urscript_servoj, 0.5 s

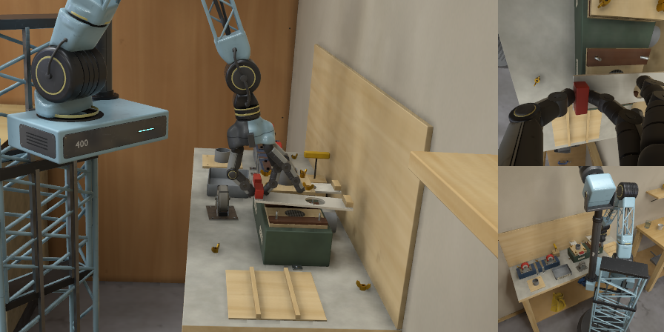R joints -12 22 15 137 -17 10 4, 490 223 165, 16 13 -98, 76 62 20, 14, tips 0 -20 175, 30 94 176, 0 17 178, -30 98 175. Torso joints 662. Camera 1332 -962 672, -57 77 -30, 79 61 6
servoj([-0.2175, 0.3869, 0.2610, 2.3984, -0.3022, 0.1750, 0.0627])
rq_move(232)
set_thumb([0.000, -0.020, 0.175])
set_index([0.030, 0.094, 0.176])
set_middle([0.000, 0.017, 0.178])
set_ring([-0.030, 0.098, 0.175])
set_torso([0.662])

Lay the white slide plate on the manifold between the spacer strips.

servoj([-0.2192, 0.4259, 0.2532, 2.4029, -0.3241, 0.1290, 0.0399])
rq_move(255)
set_thumb([0.000, -0.001, 0.167])
set_index([0.030, 0.095, 0.176])
set_middle([0.000, -0.016, 0.160])
